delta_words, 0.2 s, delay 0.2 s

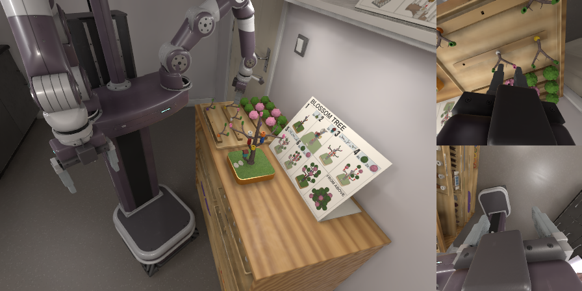R -282 432 374, 0 100 0, -71 0 -70, 94. L 135 568 1046, -12 99 9, 25 -6 97, 25. Base. Camera 701, 4 65 76, 100 -6 0

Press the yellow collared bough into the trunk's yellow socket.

R right 0 L left 23 down 24 away 50 tipnear 1 ccw 14 tipleft 7
